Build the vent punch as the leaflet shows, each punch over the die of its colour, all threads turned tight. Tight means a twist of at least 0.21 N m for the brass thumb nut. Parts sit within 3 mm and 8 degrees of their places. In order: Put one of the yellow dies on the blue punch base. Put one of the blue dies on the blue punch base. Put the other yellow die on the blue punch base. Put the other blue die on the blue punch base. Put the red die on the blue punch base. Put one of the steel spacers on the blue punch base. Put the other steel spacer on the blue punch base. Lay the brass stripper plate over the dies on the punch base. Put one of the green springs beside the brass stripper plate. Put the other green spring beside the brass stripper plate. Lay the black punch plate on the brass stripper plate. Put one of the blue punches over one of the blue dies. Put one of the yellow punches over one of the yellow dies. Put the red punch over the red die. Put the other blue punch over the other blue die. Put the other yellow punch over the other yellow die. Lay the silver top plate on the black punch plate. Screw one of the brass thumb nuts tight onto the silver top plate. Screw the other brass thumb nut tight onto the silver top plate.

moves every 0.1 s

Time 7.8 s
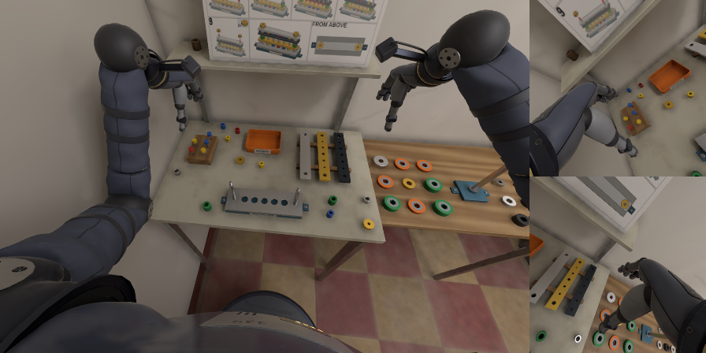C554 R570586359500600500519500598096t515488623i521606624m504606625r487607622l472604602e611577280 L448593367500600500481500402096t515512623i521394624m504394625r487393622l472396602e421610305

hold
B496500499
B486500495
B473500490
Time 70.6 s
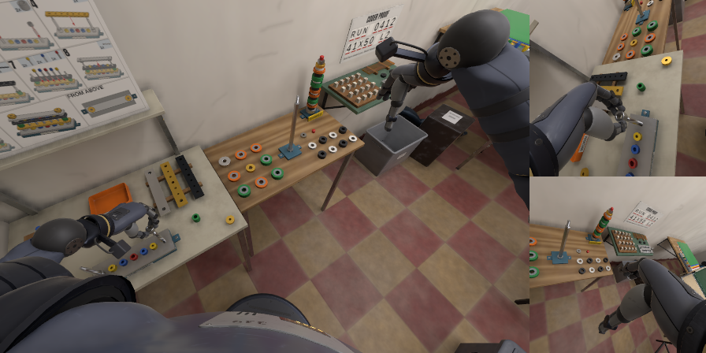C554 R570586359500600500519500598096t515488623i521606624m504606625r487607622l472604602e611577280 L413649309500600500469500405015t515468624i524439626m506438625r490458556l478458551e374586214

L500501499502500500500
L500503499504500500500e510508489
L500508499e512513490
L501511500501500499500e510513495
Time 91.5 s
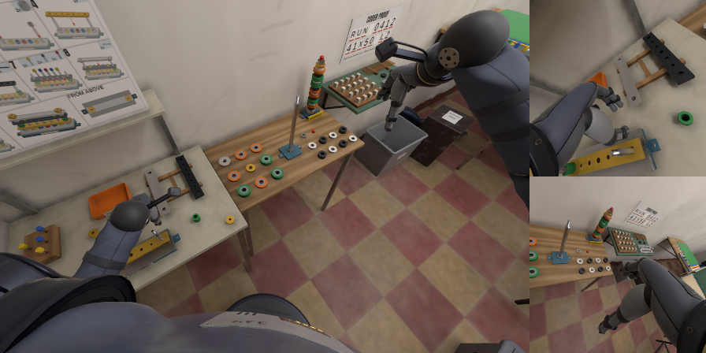C554 R570586359500600500519500598096t515488623i521606624m504606625r487607622l472604602e611577280 L412660324500600500559500420036t515479624i524428625m507428625r490460566l478461559e401622228

L548523515500519499500
L545524513500517500500
L538521510501512500500
L529516507501506499500
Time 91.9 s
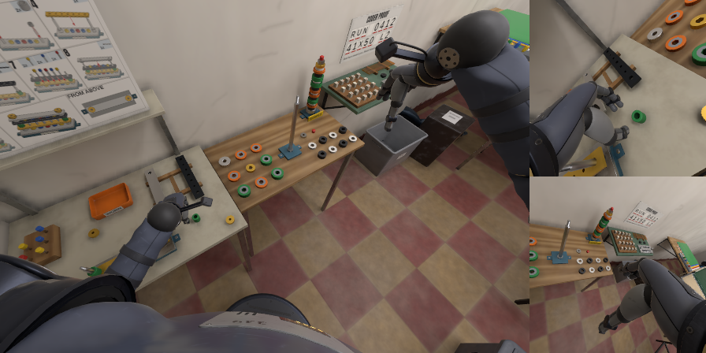C554 R570586359500600500519500598096t515488623i521606624m504606625r487607622l472604602e611577280 L431670330499600500538500408036t515479624i524428625m507428625r490460566l478461559e406626234

L516509503
hold
hold
hold
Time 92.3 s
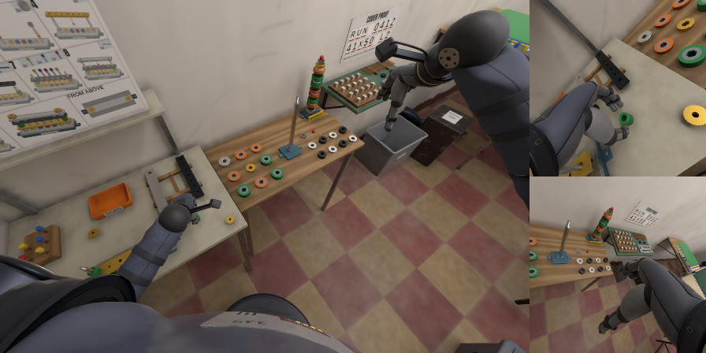C554 R570586359500600500519500598096t515488623i521606624m504606625r487607622l472604602e611577280 L435672331500600500537500407036t515479624i524428625m507428625r490460566l478461559e408628235

hold
L500504500
L500508500
L500510500
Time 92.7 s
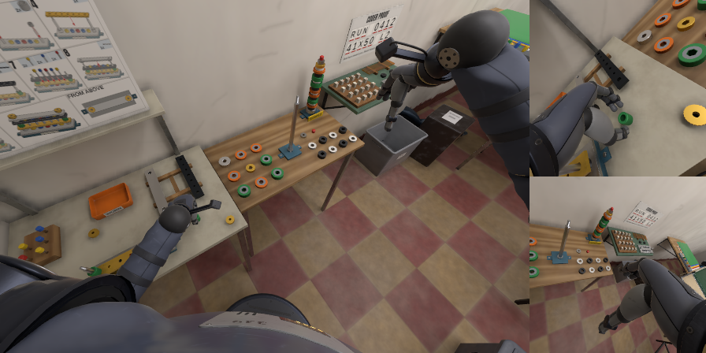C554 R570586359500600500519500598096t515488623i521606624m504606625r487607622l472604602e611577280 L435674331500600500537500407036t515479624i524428625m507428625r490460566l478461559e409628235

L499509500t500497500i500504500m500503500e498500501
L500507500i500502500m500502500
L500505500i500502500m500502500
Lt500498500i500501500m500501500
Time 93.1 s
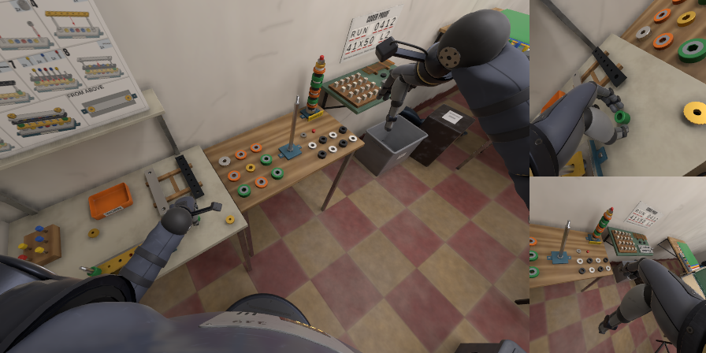C554 R570586359500600500519500598096t515488623i521606624m504606625r487607622l472604602e611577280 L435677331500600500537500407031t515476624i524430625m507430625r490460566l478461559e408628235

Lt501494499i500504499m500504499r500499498l501499498
Lt500499500i500501500m500501500r500499500l501499500
Lt500496499i500502499m500503499r500500499l500500499
Lt500498501i500503501m500504501r500500501l500500501
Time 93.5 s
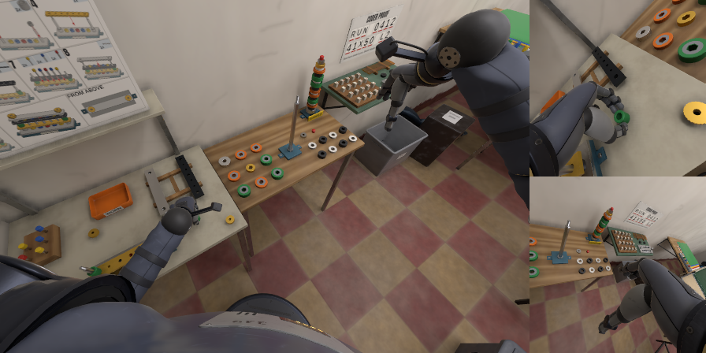C554 R570586359500600500519500598096t515488623i521606624m504606625r487607622l472604602e611577280 L435677331500600500537500407024t515472624i524433625m507434625r490460565l479461559e408628235

hold
Lt500498501i500503501m500504501
Lt500499500i500501500m500501500
Lt500495498i500502499m500503498
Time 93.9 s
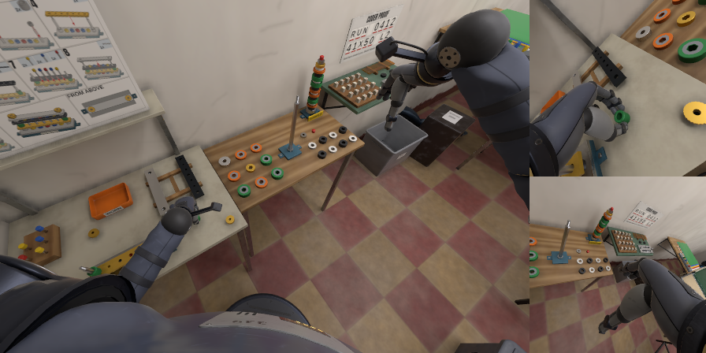C554 R570586359500600500519500598096t515488623i521606624m504606625r487607622l472604602e611577280 L435677331500600500537500407021t515471625i524436626m507436626r490460566l479461559e408628235

Lt501490497i499504498m500504497r500500497l500500497
L499499499t501489497i499505499m499505498l501500497
L498492497500501500500r500500497
L495483493500502500500m500505498r500500497l501499498
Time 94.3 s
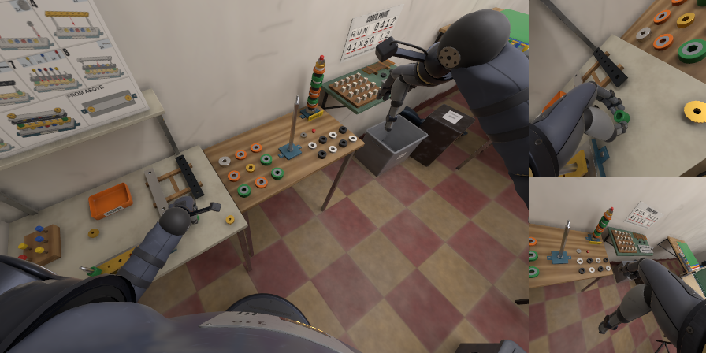C554 R570586359500600500519500598096t515488623i521606624m504606625r487607622l472604602e611577280 L435675330500600500536500407018t516470624i523436626m506436625r490460562l479461556e408627234

L490474486500507500500t500492498m500505498l500500498
L486467480500513500500t500493499i500504499m500504499r500500497l500500498
L484463477500516500500t500492498r500500497l500500498
L484461477500517500500t500491498m500505499l500499498
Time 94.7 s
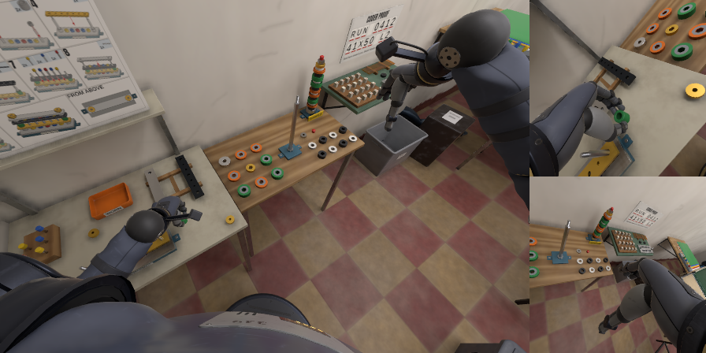C554 R570586359500600500519500598096t515488623i521606624m504606625r487607622l472604602e611577281 L429660321500600501518501402019t515470624i524437626m506436625r490460559l479460553e394618228

L484461478499517500500t500490497i499505498m500505498r500499498l500499498
L483464480499516500500t501489497m500506498l500499498
L480474481500515500500r500499498
L476485482500513500500r499499499l500499499
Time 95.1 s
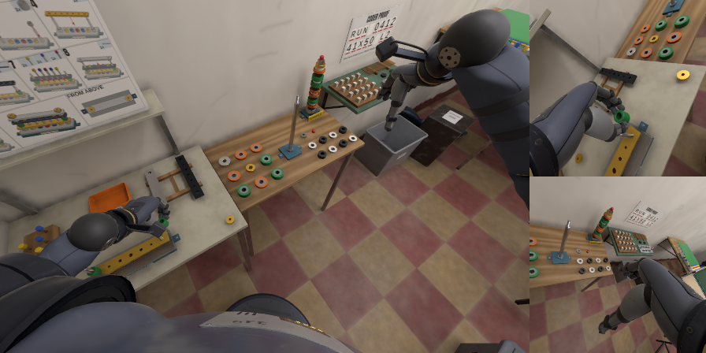C554 R570586359500600500519500598096t515488623i521606624m504606625r487607622l472604602e611577280 L421647312500600500494500400018t515470624i524437625m506437625r490459557l478459551e377597221

L476496486500510500500e488464480
L480503490500507500500r500498499e499481482
L488504495t500491498i499504499m500505498e503494488
Lt501490497e502499496
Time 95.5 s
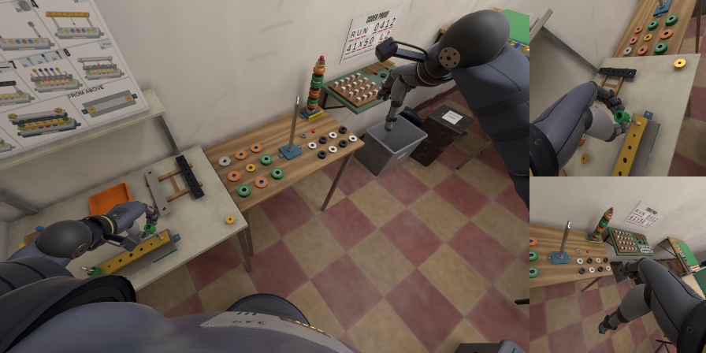C554 R570586359500600500519500598096t515488623i521606624m504606625r487607622l472604602e611577281 L414647309500600500486500401018t515470624i523437625m507437625r490457556l478458551e374587214

Lt500493498i500503499m500504498
hold
L500501499
L500501499500500501500e504506497
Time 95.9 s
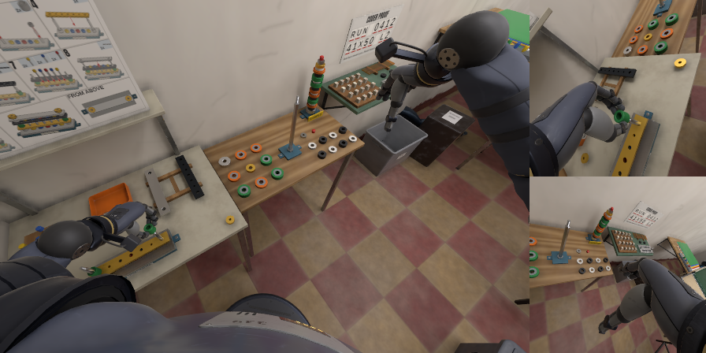C554 R570586359500600500519500598096t515488623i521606624m504606625r487607622l472604602e611577280 L414648309500600500486500401019t515470624i524437625m507437625r490457556l478458551e375587214

L500503499501500502500e508510495
L501507499e510512495
L501511499e510512496
L500513500e508510498
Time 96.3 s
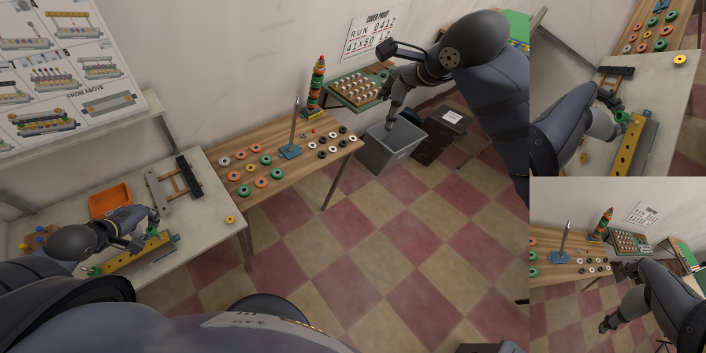C554 R570586359500600500519500598096t515488623i521606624m504606625r487607622l472604602e611577280 L414651309498600501486501401019t515470624i524437625m507437625r490457556l478458551e378592212

L500514500e506508500
L500518500
L500521500
L500523500
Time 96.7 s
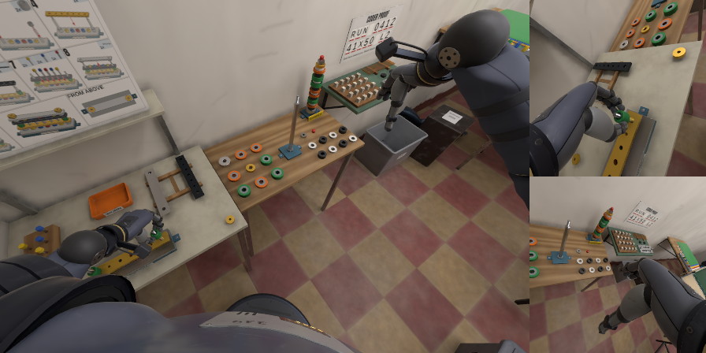C554 R570586359500600500519500598096t515488623i521606624m504606625r487607622l472604602e611577280 L414659309498600501486501401019t515470624i524437625m507436625r490457556l478458551e381595211

L500521500
L500516500t501492498i499502500r499500500
L500510500
L500505500
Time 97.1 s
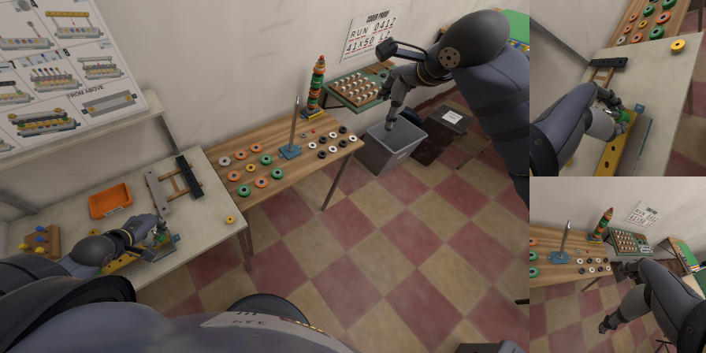C554 R570586359500600500519500598096t515488623i521606624m504606625r487607622l472604602e611577280 L414665309498600501486501401019t515470624i524436626m507436625r490457556l478458551e383598212

hold
hold
Lt501494499m500503499
Lt500498500i500501500m500501500
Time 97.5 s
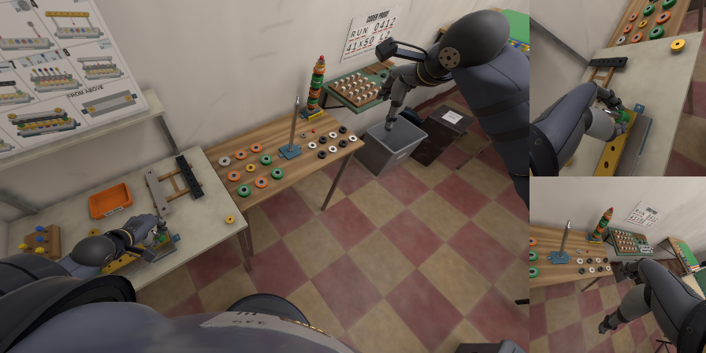C554 R570586359500600500519500598096t515488623i521606624m504606625r487607622l472604602e611577280 L414666309498600501486501401019t515470624i524436626m507436625r489457556l478458551e383599212

Lt500501500i500499500m500499500
Lt500502500i500498500m500498500
Lt500503500i500496500m500497500
Lm500497500
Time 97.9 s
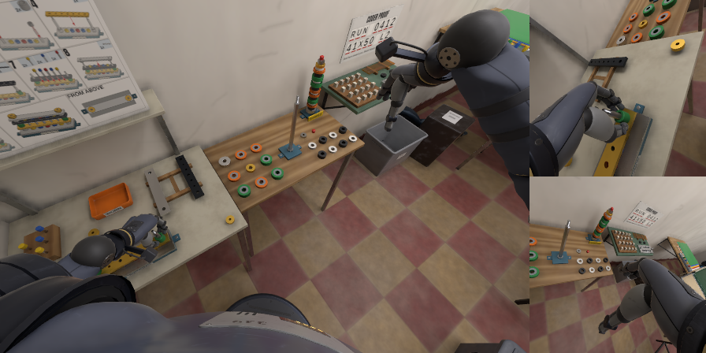C554 R570586359500600500519500598096t515488623i521606624m504606625r487607622l472604602e611577280 L414666309498600501486501401025t515473624i524433626m507433625r489457556l478458551e383598212

Lr500502502l500501502
Lt500501500r500503504l500501503
L499499500r500502507l501502506
L498491501l501501504
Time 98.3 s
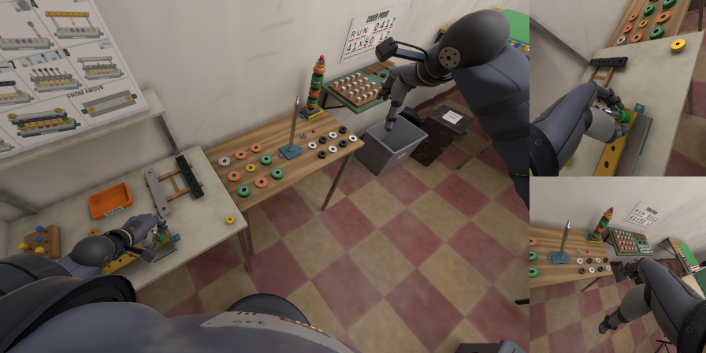C554 R570586359500600500519500598096t515488623i521606624m504606625r487607622l472604602e611577280 L413665309498600501486501401027t515474624i524432626m507432625r490460562l478460556e383598212

L494484503500501500500t500504500i500497500m500497500r501501503l500500503
L486486513500505500500t500510500i500490500m500490500r500500502l500500502
L480492526499509500500r500500502
L484498540499513500500r500500502
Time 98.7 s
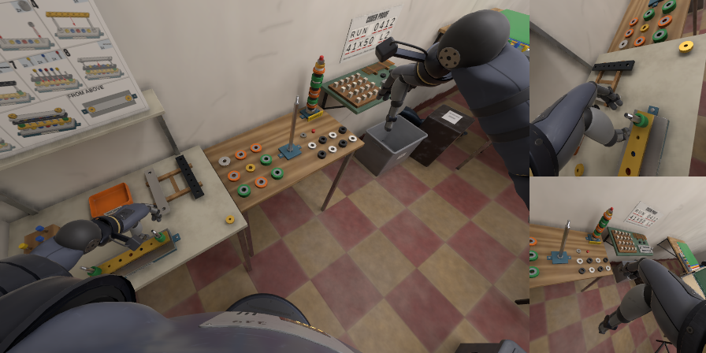C554 R570586359500600500519500598096t515488623i521606624m504606625r487607622l472604602e611577281 L407660317498600501476500403045t515483624i524423626m507423625r490460565l478460558e374591220

L493502548500517499500l501500501
L501504548500517499500r500500501
L506504544500516500500
L507504540500515500500l500501501e496492554
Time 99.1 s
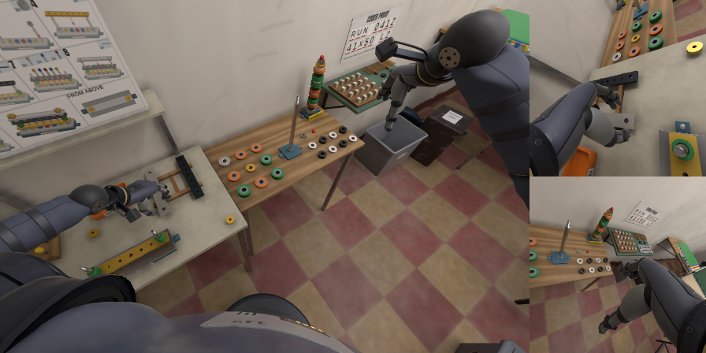C554 R570586359500600500519500598096t515488623i521606624m504606625r487607622l472604602e611577280 L408662336498600500453499412047t515484624i524422626m507422625r490460566l479460559e364581248

L507505538501514500500e508516536
L509507538501514499500e518536525
L512509541500516499500e526544530
L515511546500518499500
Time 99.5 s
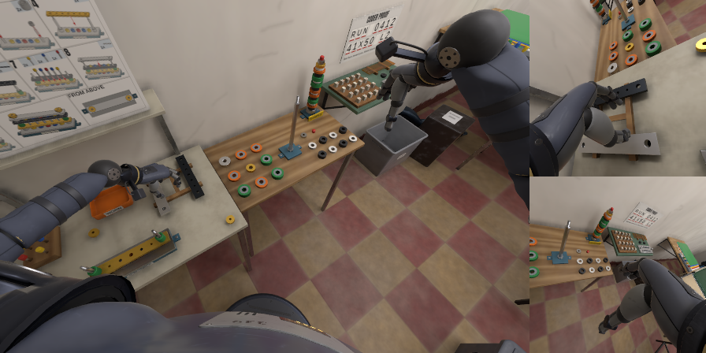C554 R570586359500600500519500598096t515488623i521606624m504606625r487607622l472604602e611577281 L412665354500600500435500424047t515484624i524422626m507422625r490460566l479461560e371593263

L517513549500519500500
L517513549500519500500
L515512542500516500500
L511510532501513500500
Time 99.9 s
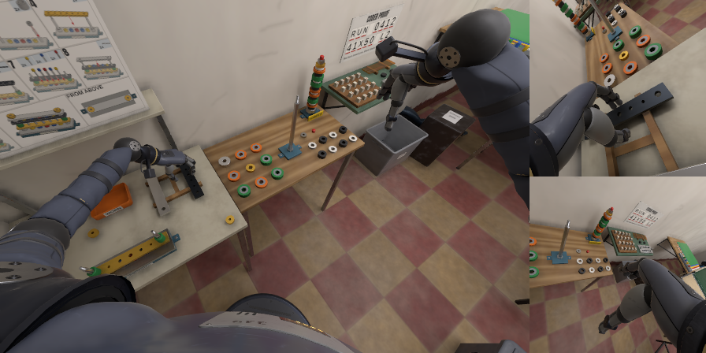C554 R570586359500600500519500598096t515488623i521606624m504606625r487607622l472604602e611577280 L419671373500600499417500444047t515484624i524422626m507422625r490460566l479461560e387604284

L506506518501508500500
L502502507
hold
hold
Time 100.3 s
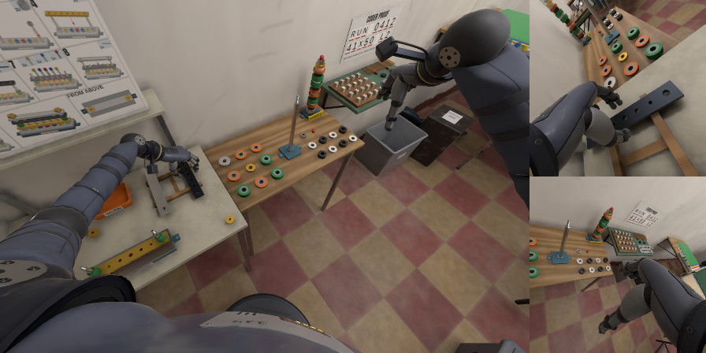C554 R570586359500600500519500598096t515488623i521606624m504606625r487607622l472604602e611577281 L420672376500600500415500448047t515484624i524422626m507422625r490460566l479461560e393605291

hold
hold
L500503500
L500507499
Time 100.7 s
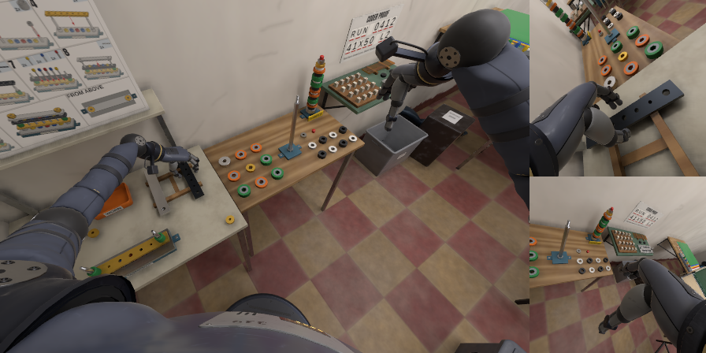C554 R570586359500600500519500598096t515488623i521606624m504606625r487607622l472604602e611577280 L420673376500600500415500448047t515484624i524422626m507422625r490460566l479461560e393605291

L501509499
L501508500t500499500i500501500m499501500
L500506500t500493499i500504499m499504499r500500499l500500499
L500504500t500499500i500501500m500501500r500499500l501500500
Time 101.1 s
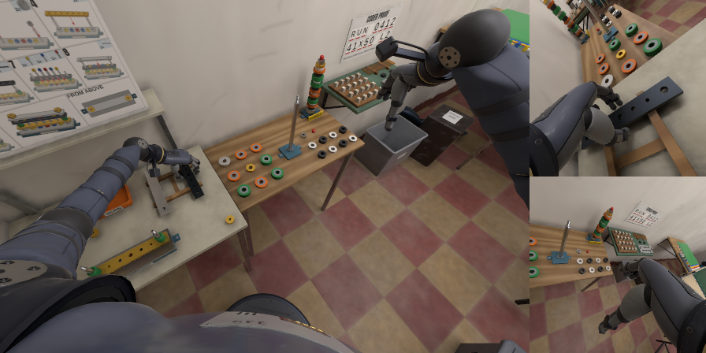C554 R570586359500600500519500598096t515488623i521606624m504606625r487607622l472604602e611577280 L420676376500600500415500448041t515481624i524424625m506424625r490460566l478461559e395607291

Lt501492499i500505499m500504499r500500499l500499499
Lt500502500i500500501m500499500r500500501l500499500
Lt500498500i500504500m500503500
Lt500502500i500505500m500504500l500500501
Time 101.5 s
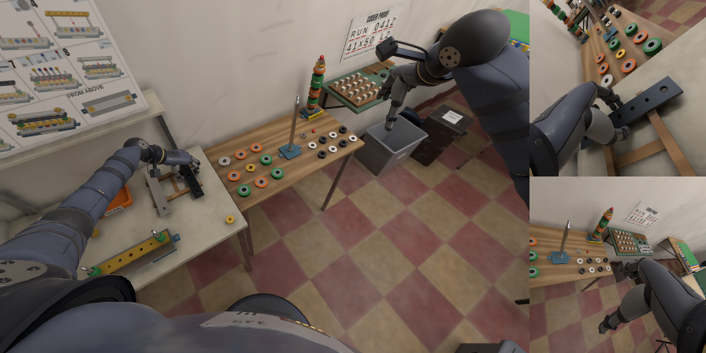C554 R570586359500600500519500598096t515488623i521606624m504606625r487607622l472604602e611577280 L420677376500600500415500448038t515479624i524427626m506426625r490460566l478460559e395607291

Li500506500
Li500505500m500504500
Li500500499m500504501
Li500499499m500504500
Lt500495500i499505499m500501499r500500499l501500499
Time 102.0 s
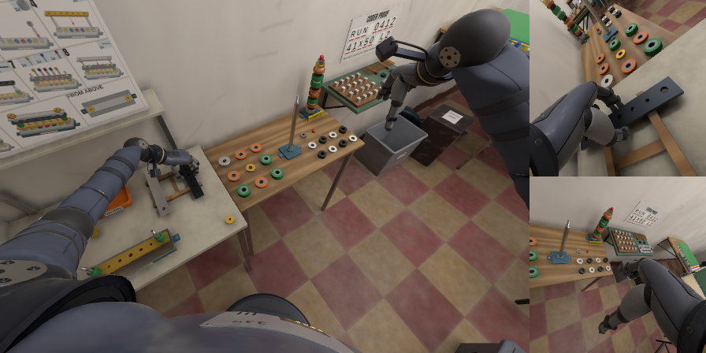C554 R570586359500600500519500598096t515488623i521606624m504606625r487607622l472604602e611577280 L420676376500600500415500448036t515481624i524430625m506431626r490460566l478461560e395607291

Lt501482497i499512498m500507497r500500497l501500498
Lt503468490i498518495m499514494l501500497
Lt504460484i497523493m499519492r500500497
L499499498i497523492r500500497l500500498
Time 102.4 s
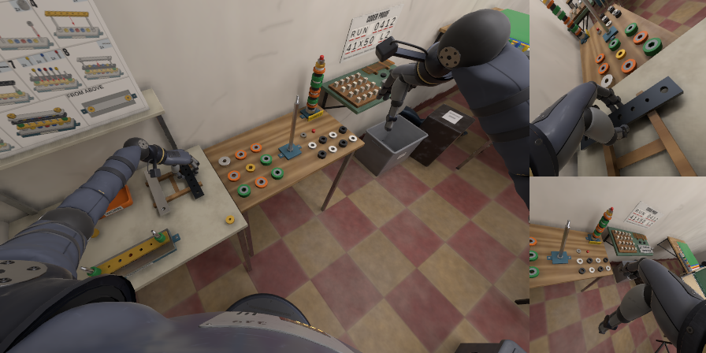C554 R570586359500600500519500598096t515488623i521606624m504606625r487607622l472604602e611577280 L420677376500600500415500448030t515476624i524432625m506431625r490460563l479460557e395607291

L497494494500497500500t504460484i497525492m500520492r500500497l500500498
L495489487500493500500r500500497l500500498
L493483478501487500500t505462484i497523492m499519492r500500497l501499498
L491479470501483500500t505466488i498519494m498515494l501499498
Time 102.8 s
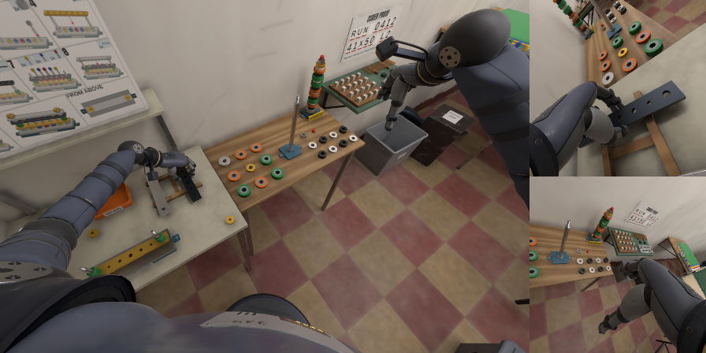C554 R570586359500600500519500598096t515488623i521606624m504606625r487607622l472604602e611577280 L418673370500600500421500439030t514477624i523433626m507432625r490460560l479460554e388606282

L490479466500482500500t504473492i498515496m499512496r500499497l500499498
L490480466500481500500t503478494i499513496m500509497l500500498
L490481468500481500500t502483496i499511497m500507498l500499498
L490481469500481499500t502486497i499510497m500506498r499499499
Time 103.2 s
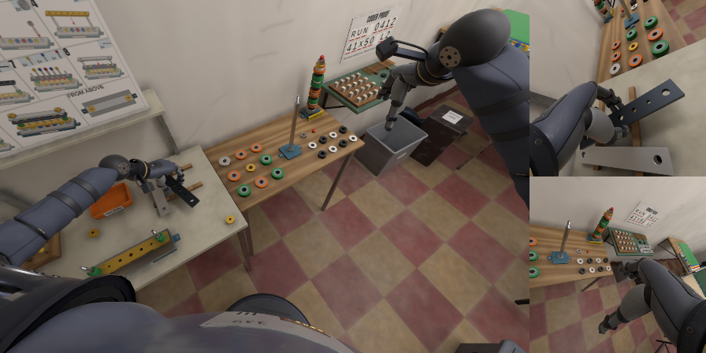C554 R570586359500600500519500598096t515488623i521606624m504606625r487607622l472604602e611577280 L413666356499600500441500419031t515478624i524433626m506432625r490459557l479459552e373596266

L489480468500481499500t502485496l500499499
L488480468499481500500t503479495i498512497m500509497r500498499
L488479469499481500500t503473492i498515495m499512495e490483467
L487479470500481499500t504468489i497518494m499514494
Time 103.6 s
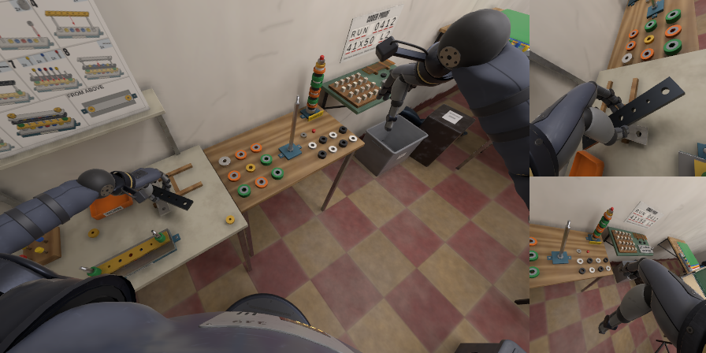C554 R570586359500600500519500598096t515488623i521606624m504606625r487607622l472604602e611577280 L408658343500600500466500406031t515478624i524433626m506432625r490458556l478458551e366586252

L485479470500481500500
L484480470499481500500t504467489
L484481469499480500500
L485484468499480500500t503469489
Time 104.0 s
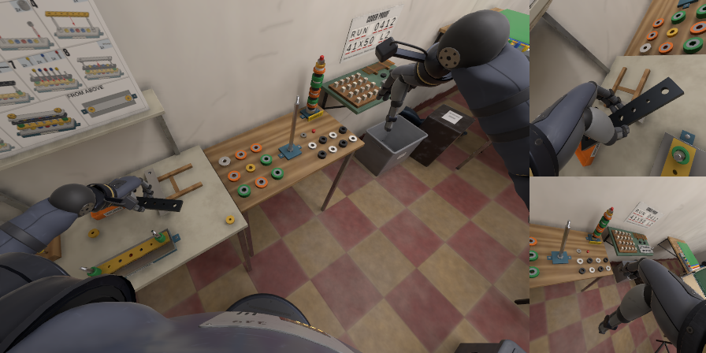C554 R570586359500600500519500598096t515488623i521606624m504606625r487607622l472604602e611577280 L402650330501600501493501400030t515478624i523433626m506433625r490457556l478458551e368588232

L486487466499480501500t503471491i498516495m500512496
L487490464499480501500t503473492m500511496
L489495462499481500500t502474492i499515495m500510496
L492499462499481500500t502476493i499514496e539521458
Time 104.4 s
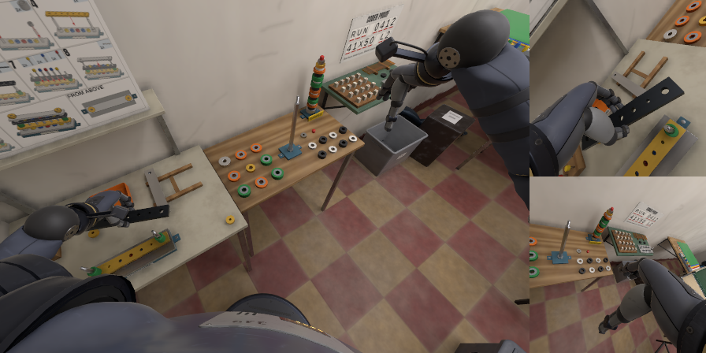C554 R570586359500600500519500598096t515488623i521606624m504606625r487607622l472604602e611577280 L396646315500600501522501402030t515478624i524433626m507432625r490457556l478458551e378593214

L494502462499480500500t502477494m499509497e544522460
L496504463499481500500t503478494i498513496e547519463
L498506468499484500500e547518470
L500506476499488500500t503478494m500508497e537513479
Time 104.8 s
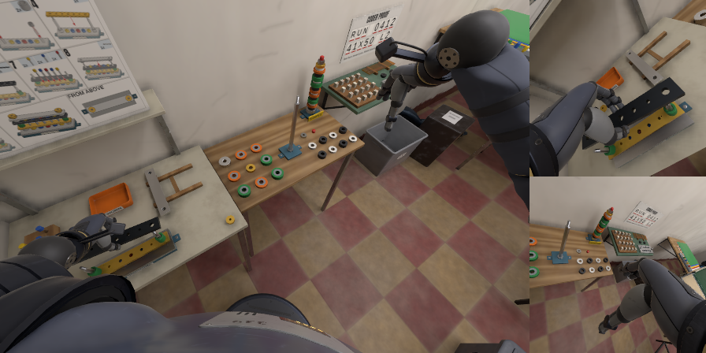C554 R570586359500600500519500598096t515488623i521606624m504606625r487607622l472604602e611577280 L393648300500600501547501412031t515478624i524433626m506432625r490457556l478458551e398602198

L500503486499493500500t503476494m500509497
Lt502474492i498515495m500510496
Lt503473492m499511496
hold
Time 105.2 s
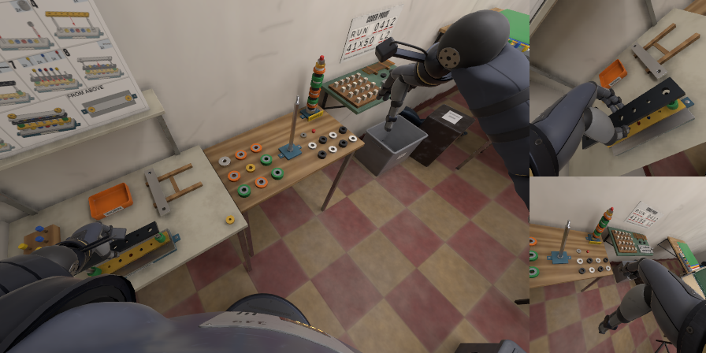C554 R570586359500600500519500598096t515488623i521606624m504606625r487607622l472604602e611577280 L393649297500600500553500415030t515478624i525433626m507432625r490457556l478458551e403603195

L501499500i497516495
L501502500
L500505501499499500500t503472491
L499507501
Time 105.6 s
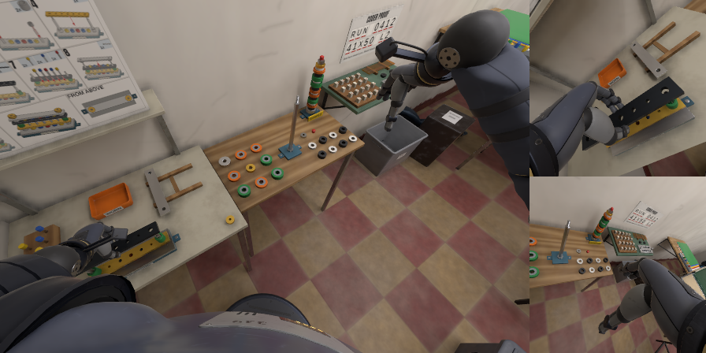C554 R570586359500600500519500598096t515488623i521606624m504606625r487607622l472604602e611577280 L393651297500600499553499415030t515478624i524433626m506432625r490457556l478458551e403604196

L500507501
L500509500
L501509499
L501509499
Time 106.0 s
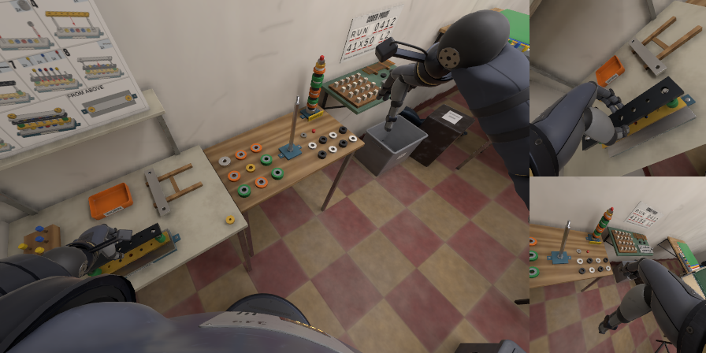C554 R570586359500600500519500598096t515488623i521606624m504606625r487607622l472604602e611577280 L393655297500600499554499416030t515478624i524433626m506432625r490457556l478458551e405605196

L501509500t503474492i498516495
L500510500
L500511500
L500509500500499501500
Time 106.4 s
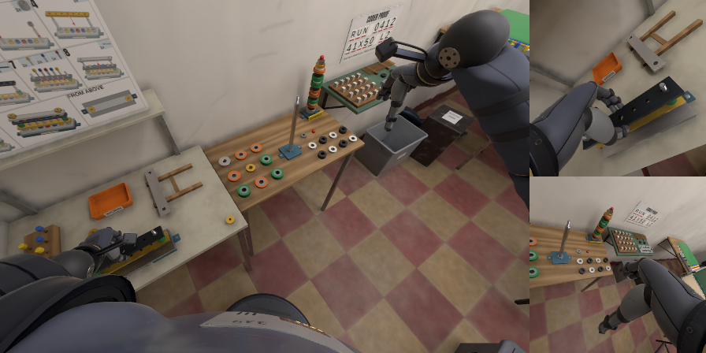C554 R570586359500600500519500598096t515488623i521606624m504606625r487607622l472604602e611577280 L393660297500600499553499416030t515478624i524433626m506432625r490457556l478458551e407607196

L500506500
L501502500500500500500t503475492i498515495m500510496
hold
L500499499
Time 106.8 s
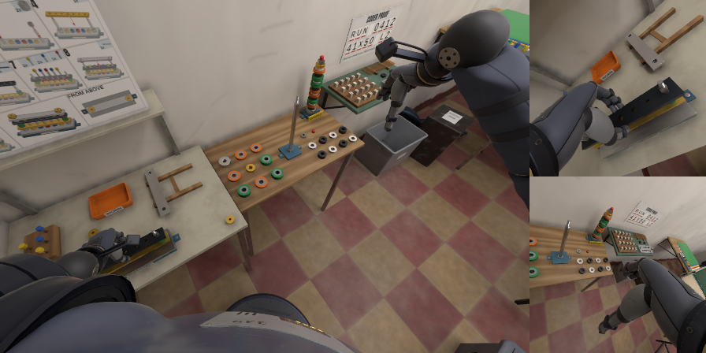C554 R570586359500600500519500598096t515488623i521606624m504606625r487607622l472604602e611577280 L393662297499600499554499416030t515478624i524433625m506432625r490457556l478458551e408608196

Lt503472492i498516495
L500501499t502478494i498512496m500508497
Lt501493499i499504499m500503499
Lt500501500i500499500m500499500
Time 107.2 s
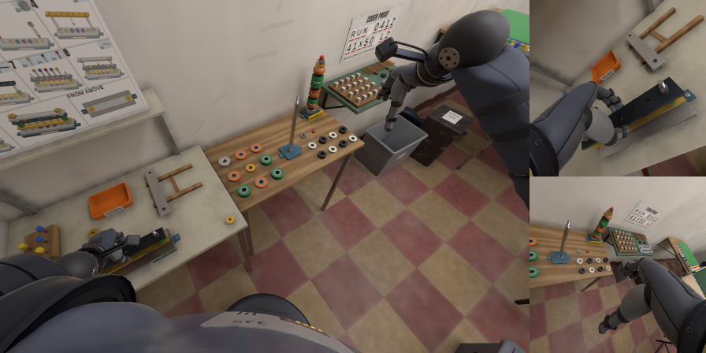C554 R570586359500600500519500598096t515488623i521606624m504606625r487607622l472604602e611577280 L393662297499600499554500416031t515479624i524433625m507432625r490457556l478458551e408608196

Lt500502500i500498500m500498500
Lt500503500i500497500m500497500
L500500500t500504500i500496500m500496500
Li500494500m500495500r500500503l500502504
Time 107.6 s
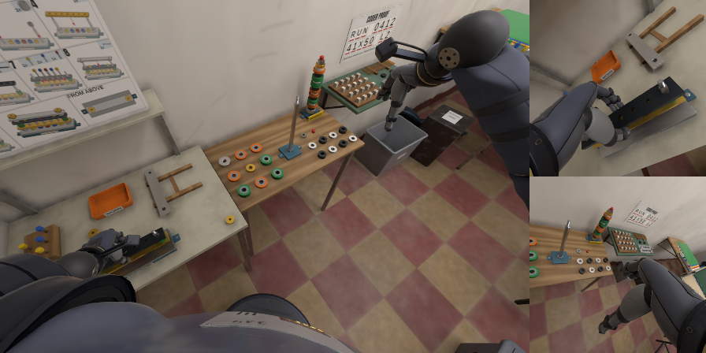C554 R570586359500600500519500598096t515488623i521606624m504606625r487607622l472604602e611577280 L393662297499600499554499416039t515482624i524429626m507428625r490457556l478458551e408608196

Lt500501500r500501504l500501503
L500498500t500499500i500498500r500502507l500502505
L497492501r500501504l500500503
L490486502500499500500t500495500i500505500m500504500r500501506l501501505
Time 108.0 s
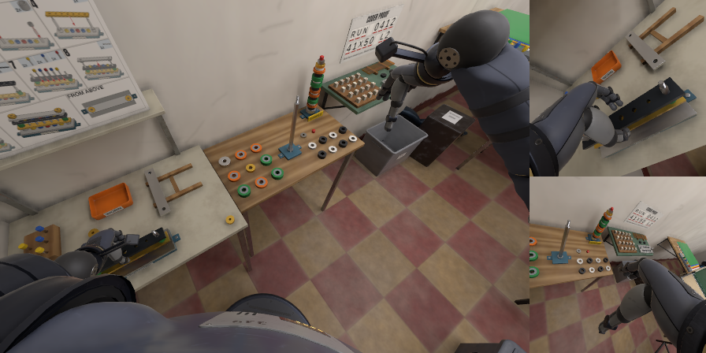C554 R570586359500600500519500598096t515488623i521606624m504606625r487607622l472604602e611577280 L392661297499600499554499416043t515483624i524425626m507425625r490459562l478460556e407607196

L476485505500494500500t500494500m500505500e486497506
L463487507500488500500i500506500m500505500e485502512
L453490509500484500500t500496500m500504500e486506517
L449492509500483500500t500497499i500503499e487508521
